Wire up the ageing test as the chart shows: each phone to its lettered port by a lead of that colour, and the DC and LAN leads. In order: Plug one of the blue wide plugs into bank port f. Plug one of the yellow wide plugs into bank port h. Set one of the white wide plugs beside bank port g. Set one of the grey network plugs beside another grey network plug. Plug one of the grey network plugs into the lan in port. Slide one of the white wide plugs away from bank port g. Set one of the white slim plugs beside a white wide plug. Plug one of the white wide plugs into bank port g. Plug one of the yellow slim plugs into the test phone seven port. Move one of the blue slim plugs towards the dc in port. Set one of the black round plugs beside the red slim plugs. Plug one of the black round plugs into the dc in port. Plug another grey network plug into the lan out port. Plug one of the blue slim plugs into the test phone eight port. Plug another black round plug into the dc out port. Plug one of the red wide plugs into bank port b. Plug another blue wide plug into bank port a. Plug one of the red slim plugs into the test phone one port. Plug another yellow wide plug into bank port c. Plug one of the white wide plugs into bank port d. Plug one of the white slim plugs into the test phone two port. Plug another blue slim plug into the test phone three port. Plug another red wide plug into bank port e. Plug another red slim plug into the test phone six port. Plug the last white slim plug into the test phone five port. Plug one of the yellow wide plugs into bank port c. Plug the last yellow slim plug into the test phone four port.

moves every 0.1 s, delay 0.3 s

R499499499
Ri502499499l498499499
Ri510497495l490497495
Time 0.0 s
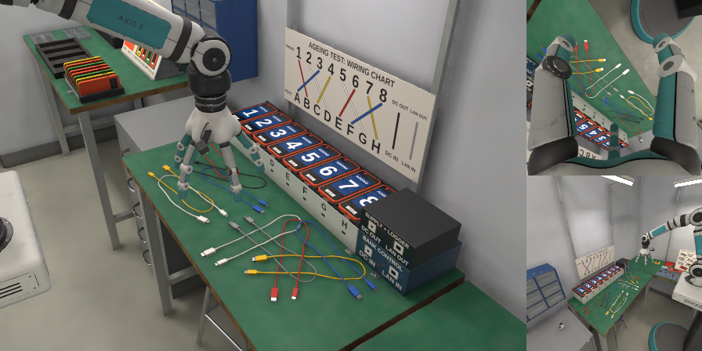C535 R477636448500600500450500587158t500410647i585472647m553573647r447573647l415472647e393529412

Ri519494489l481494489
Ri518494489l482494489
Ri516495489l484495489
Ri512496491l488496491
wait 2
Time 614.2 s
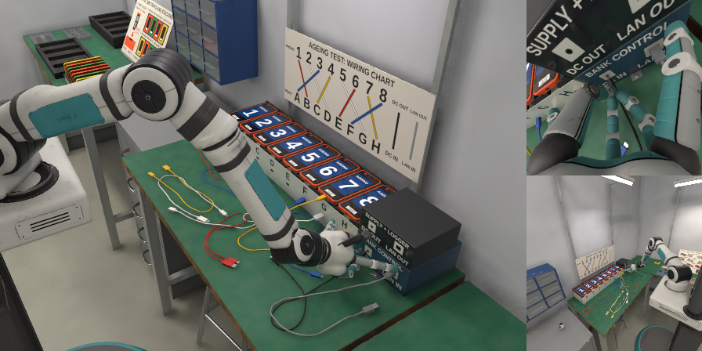C535 R556702456565559548453581465002t500493644i598468641m508506645r492506646l397467638e457582435

hold
R501499501
hold
hold
hold
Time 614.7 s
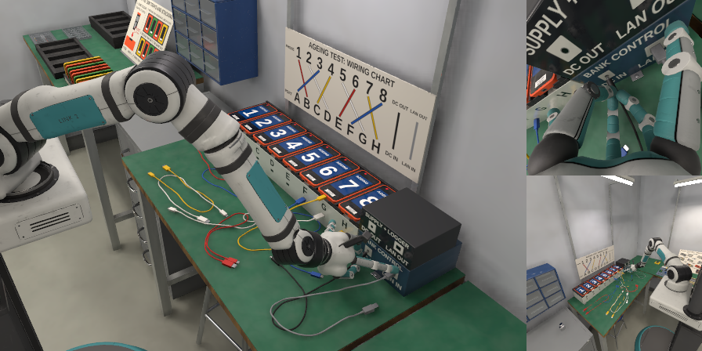C535 R556703456565559548453581465002t500493644i598468641m508506645r492507646l397467638e458583435

hold
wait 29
R498495502502502497500
R497493502503505495500
R497492502503506495500m495498498
R498492503503505495500
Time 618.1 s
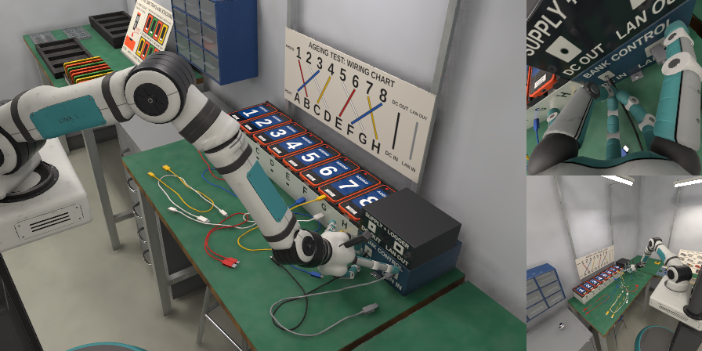C535 R557703456565559548453581465002t500493644i598468641m508507645r492507646l397467638e458583436

R499495502502503497500
hold
hold
R501499502500500499500
R502499503501500498500
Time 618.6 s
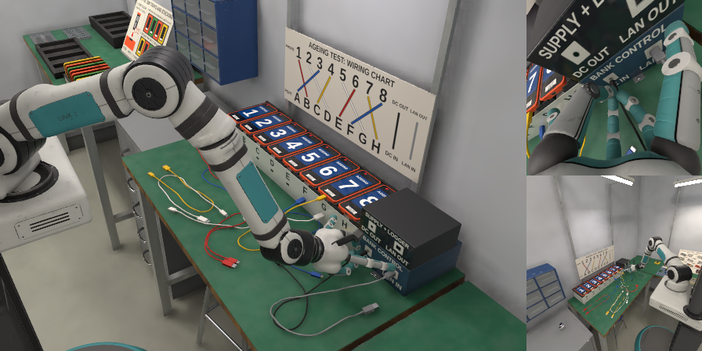C535 R556701457572552545456585473002t500493644i598468641m508507646r492507646l397467638e457581437

R504499504502500496500
R505500504505500492500
R506501505507500488500
R507500505508500486500
R507499504507500487500m496497498
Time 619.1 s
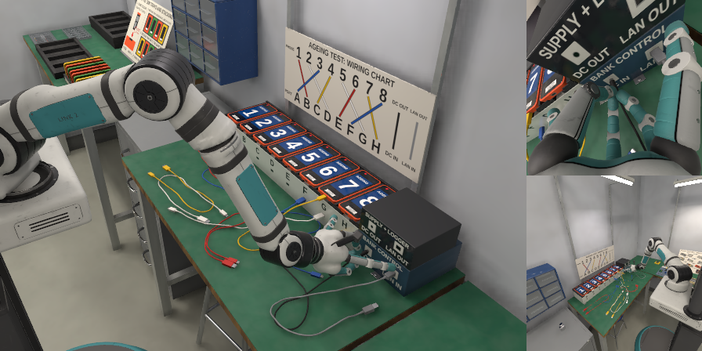C535 R556701457574549546458587474003t500493644i598468641m508507646r492508646l397467638e458583437

R506498504505500492500
R506498504502500496500t500501499i499500500l499499499
Rt500502499i497501502m495497498r505497498l500499500
Rt500503498i495502503r506496497l501500501
Ri494502503l502501501
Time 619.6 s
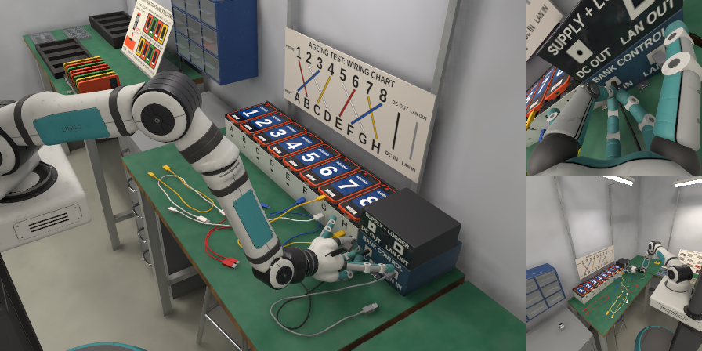C535 R557702457581531550473595484002t500493644i598468641m508506645r492507646l397467638e460592434

Rt500502499
Ri497501502l502501501
Ri498501501l505502503
Rl506502503
R506497504l505502503
R505496503500500500500l505502503
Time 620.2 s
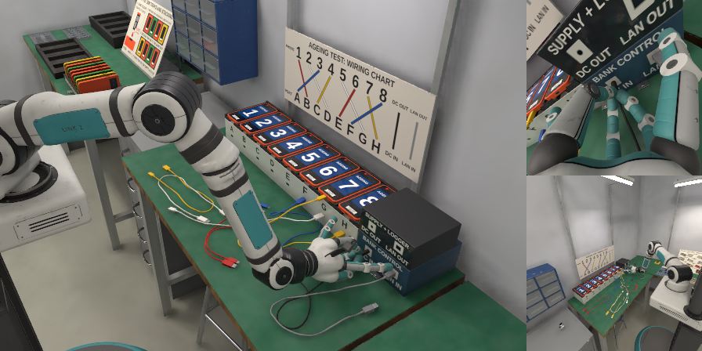C535 R557702457581531550474595484001t500494644i591470644m507506645r492507645l400468640e460592434

R503496502499500501500l505501502
R501496501499500501500l503501501
R500497501499500501500l502501501
R499497500m495497497l501500501
hold
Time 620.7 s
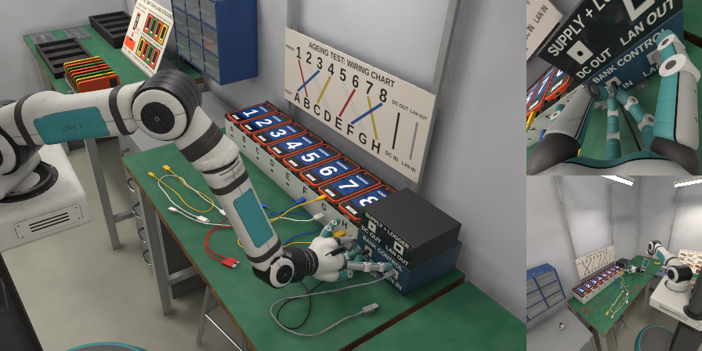C535 R557701457581532549472595483001t500494644i589471645m507506645r492507646l408470644e460591434

Rl501500500
hold
Rt500497503i524492484m500502502r500502502l476493484
Rt500500503m498499502r502500502
Rt500501502m498498502r502499502
R499499500t500504500m497496502r504497502
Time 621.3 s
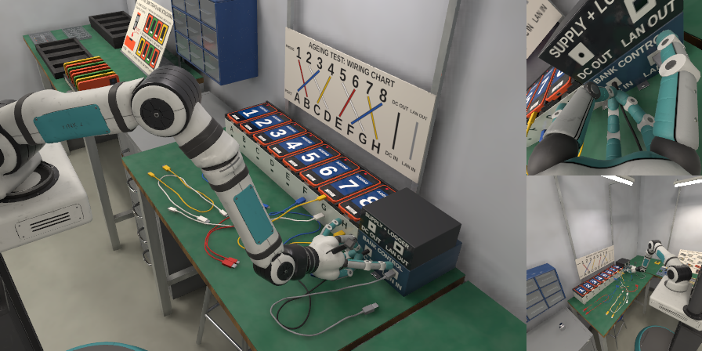C535 R557701457580534549471594482000t500494644i589471645m505506645r494506645l411471645e460589435

R499499501499499501500t500504498i501500499m498497498r502498498l499499499
R500499501t500505497i499500501r502498497l502500502
R500498501499500502500t500503497m500501497r500500497l502500501
R499497500499500502500t500501499i500500499m501500498r500501499l500500499
R498497499498500502500t500496500i501500499m504504500r497504500l498499498
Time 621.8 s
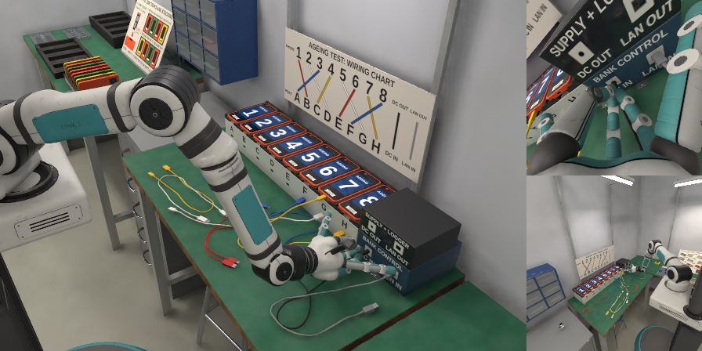C535 R556701457580534549471594482000t500492648i613464630m505504649r494504648l387464630e460589434

R498498499498500503500t500497500m502502500r498502500
R498497500498500503500t500495500i504499496m503504500r496504500
R497497499498500503500t500498500i503499497m501502500r499502500
R496494498497500505500t500495500i503499497m502504500r498504500
R495492497495500509500t500498500m501502500r500502500
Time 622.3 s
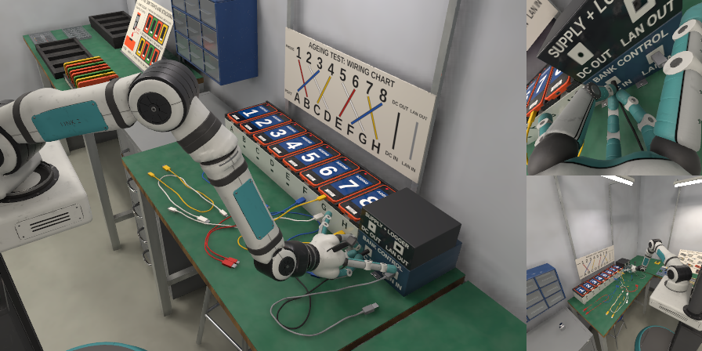C535 R556700457578539549467592479005t500491647i610464632m508508647r492507646l387463629e459586435

R493486494492500513500t500495500m502504500r498504500
R490482488490501516500t500498500m501502500r499502500
R492480478491502515500t500495500m502504500r498504500
R496482470493502512500t500498500m501502500r499502500
R500488464495503509500t500495500m502504500r498504500
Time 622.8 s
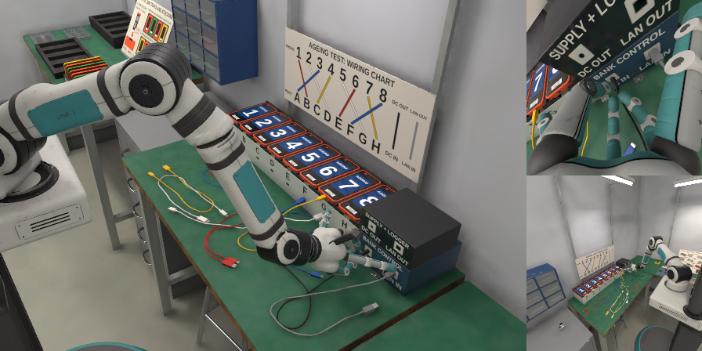C535 R554698455572553545455585472014t500486646i611464631m510511646r490511646l387463629e456578436

R504496462496503506500t500494500m503506500r497506500
R507505462496504505500
R509513466497504505500
R508520473498502504500
R507523481499501502500t500499500
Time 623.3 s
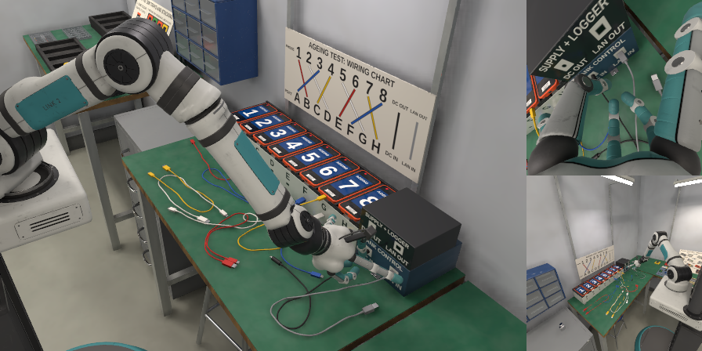C535 R553691439561571534438570465026t500479646i612464630m512516646r488516646l387463629e450569432

R504519490499501501500
R502513496
R500505499
R499501500
hold
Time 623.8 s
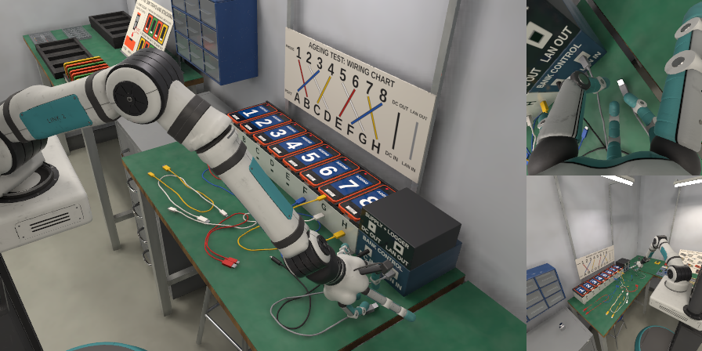C535 R557702426558576530432565466033t500476646i612464630m514520646r486520646l387463629e454579426

hold
R499505500500502500500
R499512499500504500500
R499514499500504500500
R499511500t500501500i501500499m499499500r500499500
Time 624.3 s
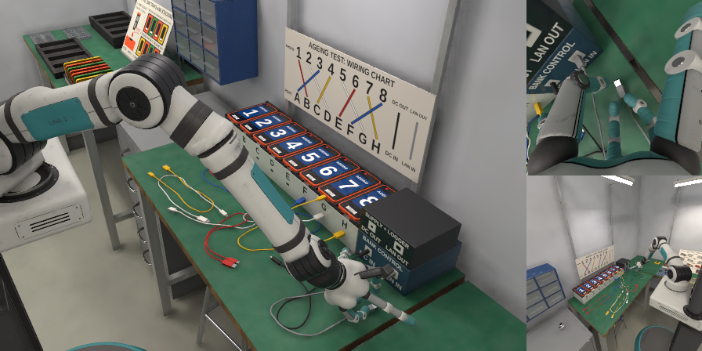C535 R557704425558576529432565466033t500475646i612464630m514520646r486520646l387463629e455581426

R499506500
R499502500t500505498i499500501m498497498r502497498l502501502
R499502500t500507497i496501503m497496498r504496498l506502505
R499502501t500504498i494502505m498498499r503498499l506502505
R498501501t500503498i494502505m498498499r502498499l506502505
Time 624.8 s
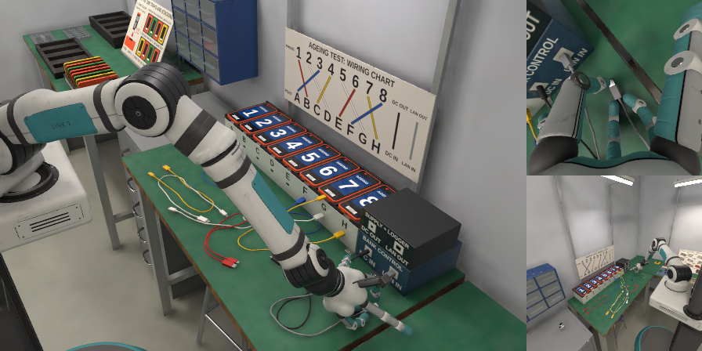C535 R557710425559576526430565469030t500476646i611464631m513518646r486518646l387463629e456585426

R498500500t500501500i494502505m500500501r500500501l506502505
R498501500t500502500i494502505m499500500r501500500l506502505
R497501500t500499501i496501503m500501501r500501501l506502504
R497502499t500502500m499500500r501500500l506502504
R497502499t500500501m500501501r500502501l505502503
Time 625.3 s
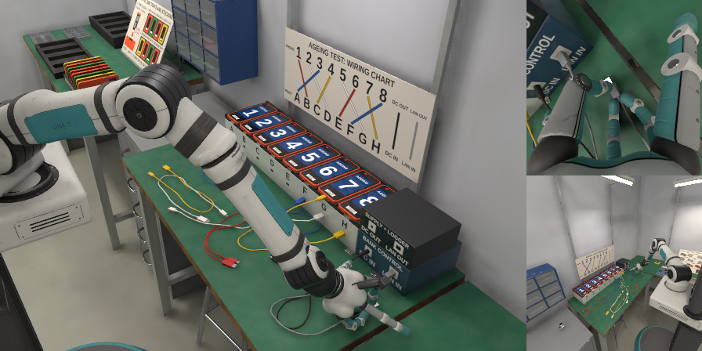C535 R557711425559576526430565469019t500482644i603467638m511514644r489514644l396466636e456585426

R497502499t500502499m499501500r501501500l505502503
R497502500t500501500m500502501r501502501l505502503
R497503499t500502499m499501501r502501501l504502502
R497503499t500502499m498502501l504501502
Rt500500501m499503502r501504502
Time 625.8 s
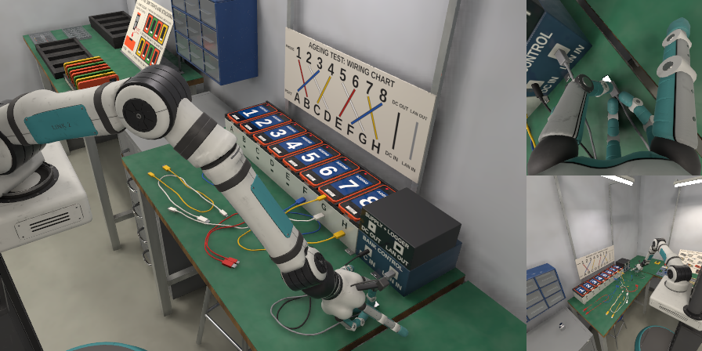C535 R557711424559576526430565469014t500484644i600467640m510511643r489511643l404469642e456585426

Rt500501500m499503501r502503501l503501501
R498502500t500502500m498502501r502502501
R498502500500500500500t500503499i499500500
Rm498502501
Rt500502499m498502501r502502501
Ri496502502
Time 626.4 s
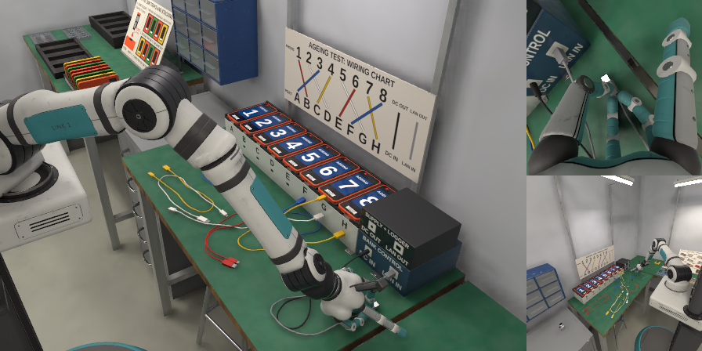C535 R556712424559576526430564469010t500486644i600467640m510508643r490508643l410471645e456586426

Rt500501500i494502503
Ri494502503m498502501r502502501l501500500
Ri494502503
Rt500501500i495502502
R499498500
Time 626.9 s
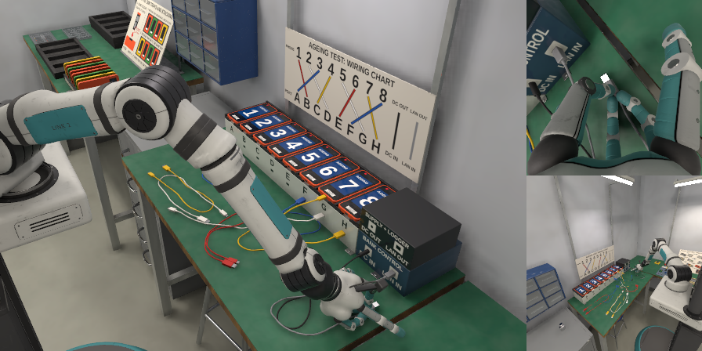C535 R556712424559577526430564469006t500489643i595469642m508507643r492507643l411471645e456586426

R499495501m498502501
R499491500t500501500m498501500r502501500
R499488500t500501500
R498487500
R499488500t500501500
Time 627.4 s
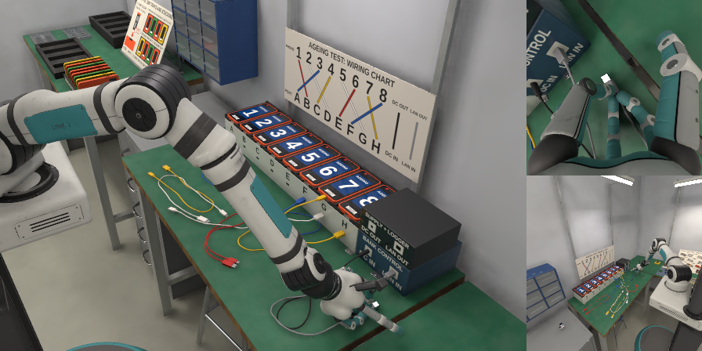C535 R556711424559577526430564469006t500490643i589471645m507509644r492509644l412471645e456585426

R499492500
hold
hold
hold
hold
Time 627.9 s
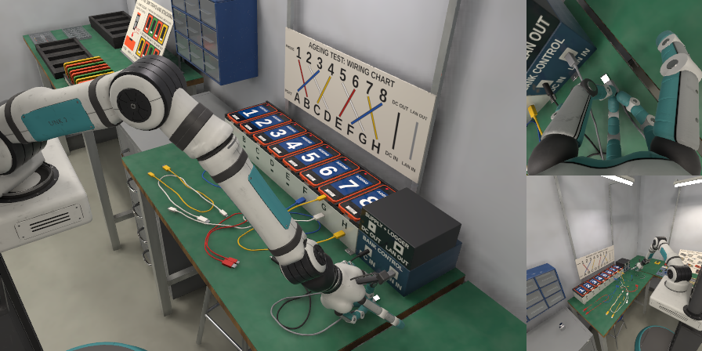C535 R556706424559577526430564469005t500491643i589471645m507509644r492509644l412471645e455581426

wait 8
R498495501
R496491501500499500500
R494485502500498500500
R493480502500497499500
R492477502500497499500
R492476502501496499500
R492476502501496499500
R492477502500497500500
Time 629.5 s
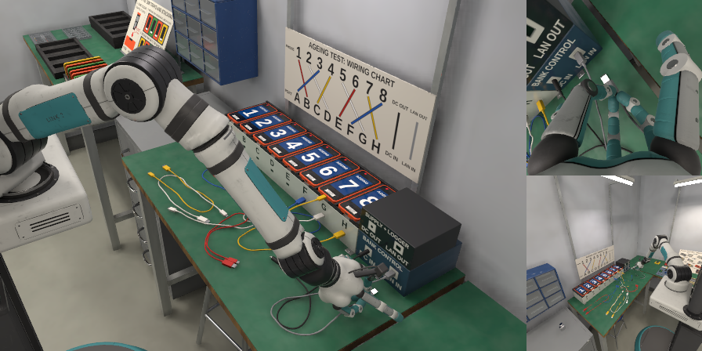C535 R554702425558576528431564467005t500491643i589471645m507509644r492509644l412471645e453576426

R491477502500497500500
R492476503501496499500
R494478503501496499500
R497482504500497499500
R500489504
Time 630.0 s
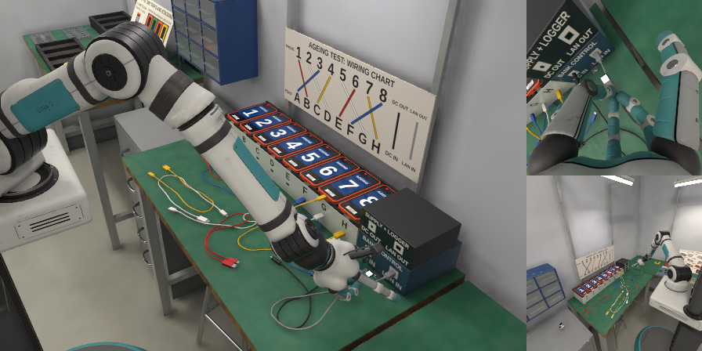C535 R550689426557575532434566463005t500491643i589471645m507509644r492509644l412471645e447567427

R502493504
R501497503
hold
R499499500
hold
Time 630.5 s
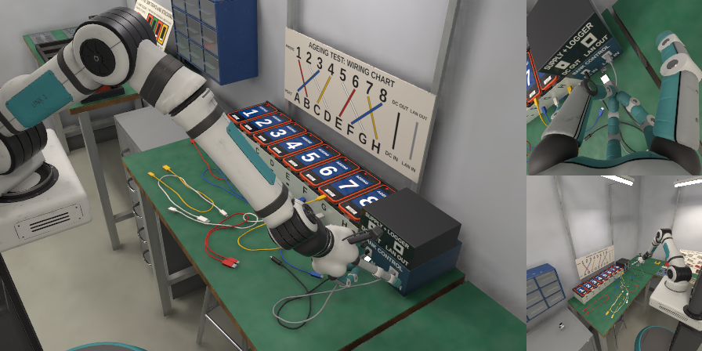C535 R550681428557575535437567461005t500491643i589471645m507509644r492509644l412471645e445563428

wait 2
R502498502
R505498504
R511497506500500501500
R516496508
R519496510
R519497510499501501500
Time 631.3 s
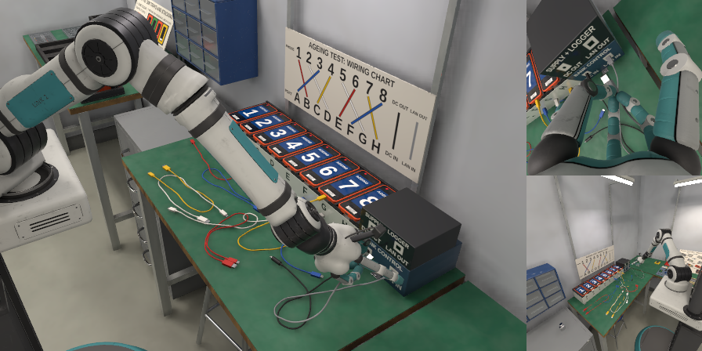C535 R551681429557575535437567461005t500491643i589471645m507509644r492509644l412471645e445563428

R518496510
R517496509
R513497507499500500500
R508497505
R503498503500501500500
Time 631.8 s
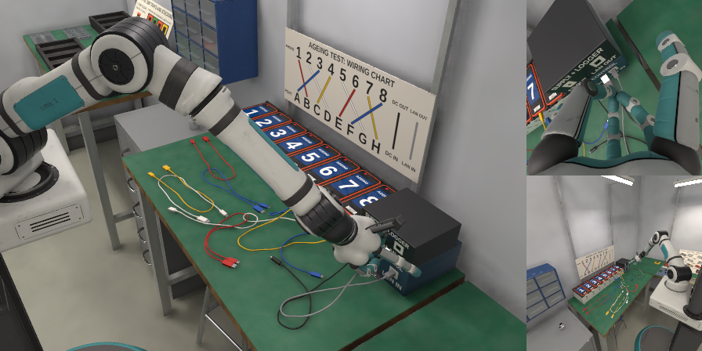C535 R561680433556576534435565461005t500491643i589471645m507509644r492509644l412471645e449568431

R500498501
R498498500500500500500
hold
hold
R499499500
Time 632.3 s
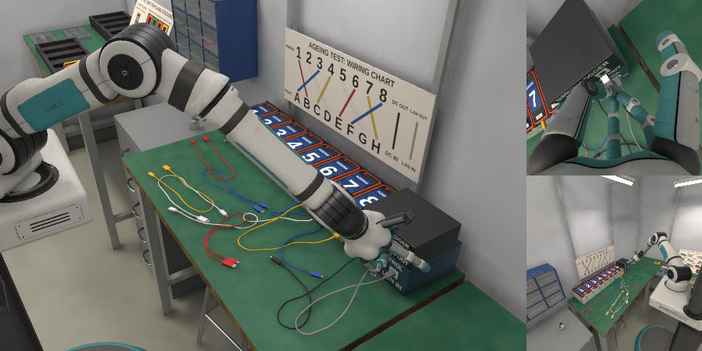C535 R566679436555577533434564461005t500491643i589471645m507509644r492509644l412471645e451570433

hold
R500500502
R501500503
R502501504
R501501504
R501502503
R500501502
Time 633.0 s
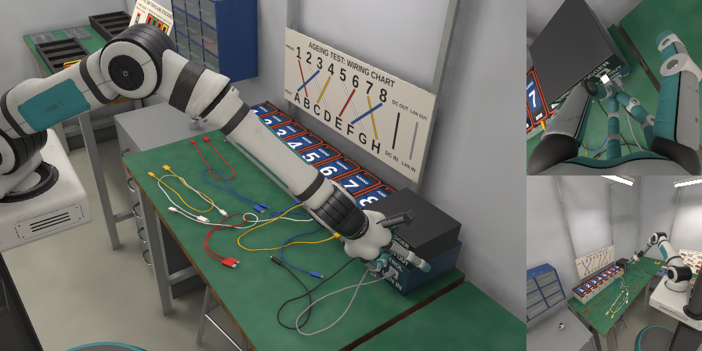C535 R566680436555577533434564461005t500491643i589471645m507509644r492509644l412471645e451571433

R500501502
R500501502
R501501501
R501500501
R500500501
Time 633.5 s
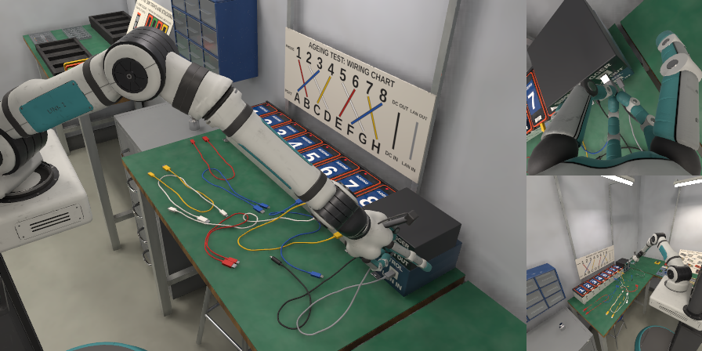C535 R567681437555577533434564461005t500491643i589471645m507509644r492509644l412471645e452572433

hold
R499499501
hold
hold
hold
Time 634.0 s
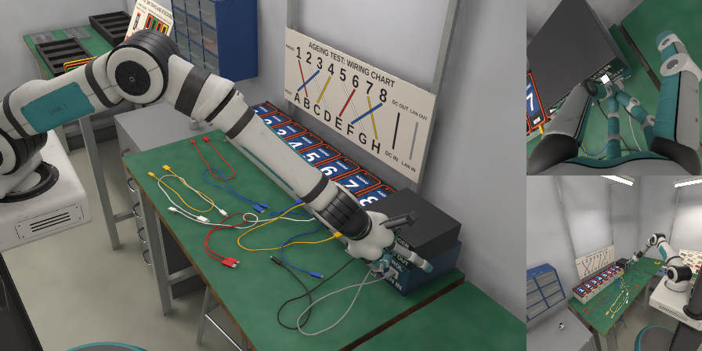C535 R568682438555577533434564461005t500491643i589471645m507509644r492509644l412471645e453573434

R497498499
R494498497
R494498497
R496499498
hold
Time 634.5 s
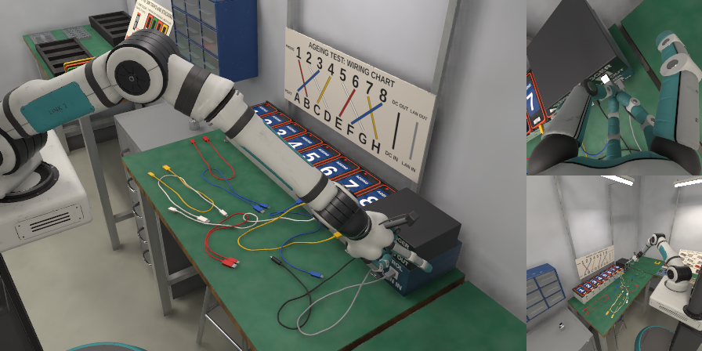C535 R568682438555577533434564461005t500491643i589471645m507509644r492509644l412471645e453573434

hold
R498499501
R498500501
R499500502
R500500502
R501500502
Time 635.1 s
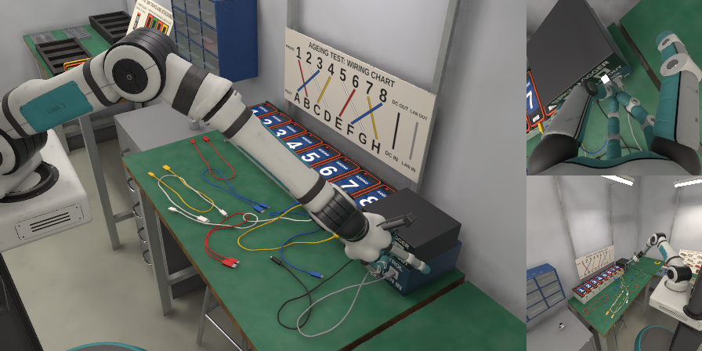C535 R567682437555577533434564461005t500491643i589471645m507509644r492509644l412471645e452572433

R502499502
R502498502
R502498502
hold
hold
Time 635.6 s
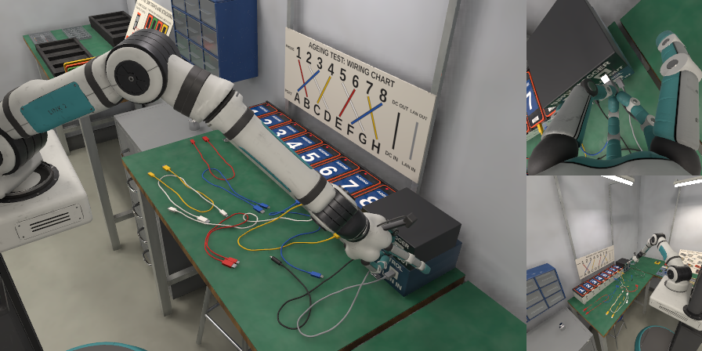C535 R567683438555577533434564461005t500491643i589471645m507509644r492509644l412471645e453573433

Rm498499499
hold
hold
R498497501503499495500
R498495502507499490500
R498494501508499488500
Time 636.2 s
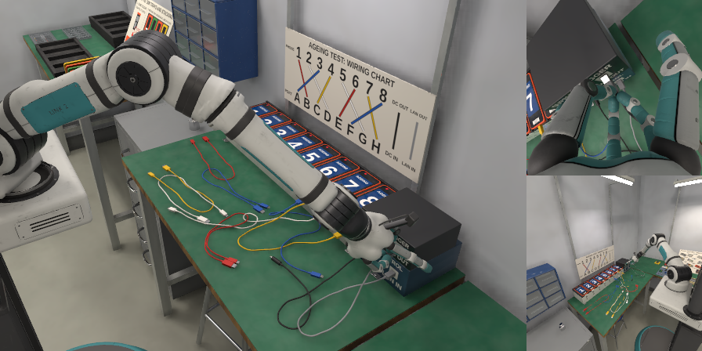C535 R568683438555577533434564461005t500491643i589471645m507509644r493509644l412471645e453574434

R498495501507499488500
Rm498498499r502498499
R499498500501500497500
R500498501
R500499501501500499500t500501500
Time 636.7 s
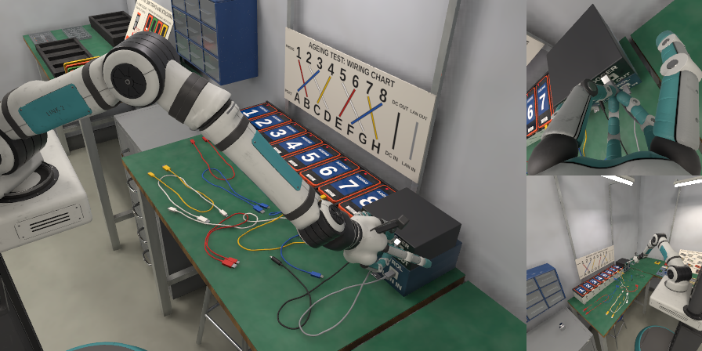C535 R568681439566562541447578467005t500491643i589471645m507509644r492509644l412471645e452573431

R500500502504500494500
R500500502507500489500
R502500502507500488500
R504500503507500489500
R505500504506500490500
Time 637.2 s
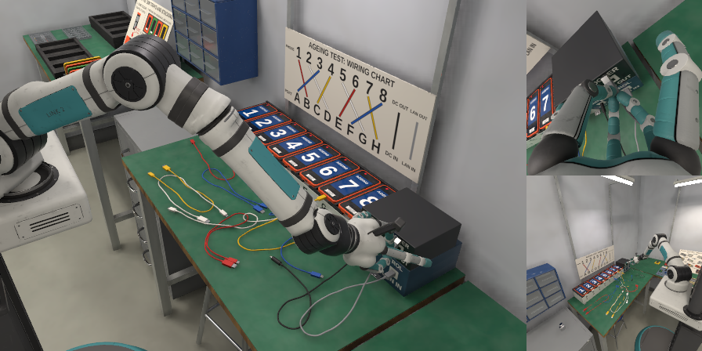C535 R568681439570556544452583471005t500492643i589471645m507509645r492509644l412471645e453574430

R504500504506500490500l499500500
R502500503506500490500m498498499r502498499
R502500501505500492500t500495504i524492484m502504503r498504503l476492484
R501500501503500495500t500498504m500501503r500501503
Rt500500502m499500502r501500502
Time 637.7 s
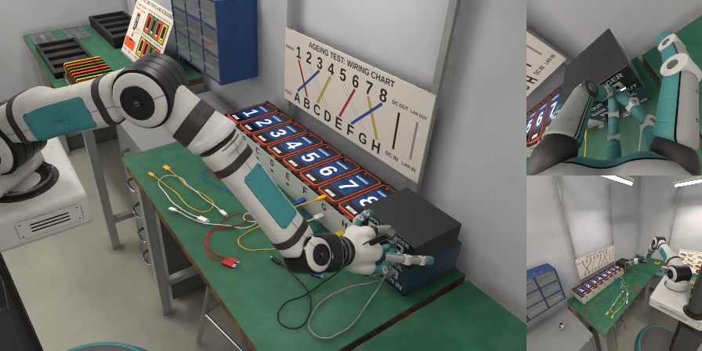C535 R571681441579536549469593481003t500493643i589471645m507508644r493508644l411471645e455581428

Rt500504501m497497501r503497501
Rt500505500m496496500r504496500
Rt500505500m496495501r504495501
Rt500501499m495495501r505495501
Rt500506497i499500501m495495496r505495496l501501502
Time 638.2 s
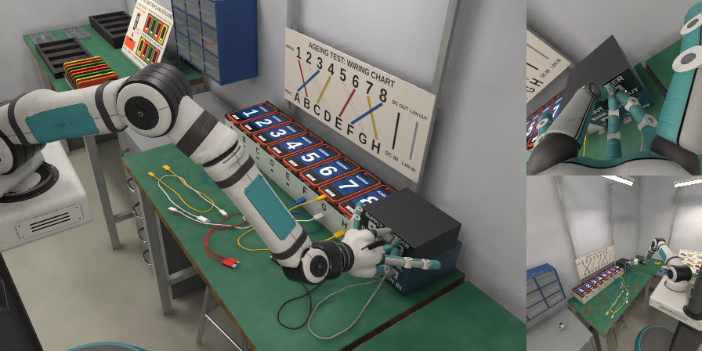C535 R572681441581529550475596485004t500492647i612464629m507508647r493508647l388463629e457585427

R498498500t500509495i496501503m493493493r507493493l504501504
R496498499t500509496i494502505l506502505
R494498498499500501500t500504498i494502505m495497496r505497496l506502505
R492499497498500503500l506502505
R491498496498500503500i496501503l506502505
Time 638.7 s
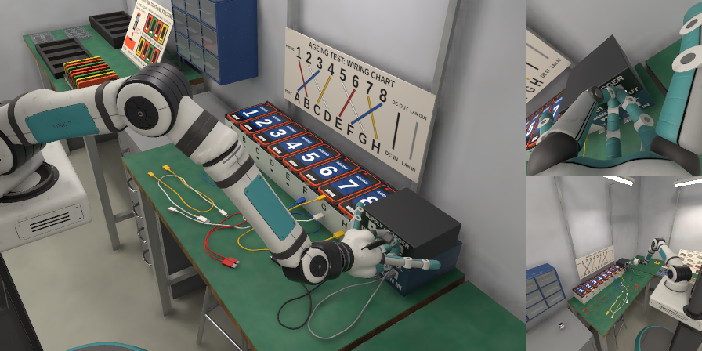C535 R572681441581529550475596485000t500495646i611464630m506506649r494506648l388464630e457585427

R492498496499500502500i497501503m495495497
R494499498499500501500i497501503l502501501
Ri497501503m495496497
hold
Ri499500500r505496497l500499500
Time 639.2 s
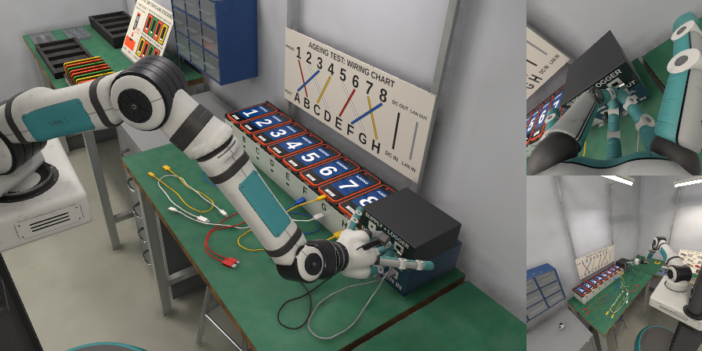C535 R568681439580534550471594482000t500496646i604466636m506507648r493507648l398467638e455582426

Ri501500499l500500501
Ri501500499
Ri499500500l501500500
R498498500499500501500i499500500l496499497
R496497498498499502500m496496497
R493496497495499503500t500502499i501500500r504496497l496499497
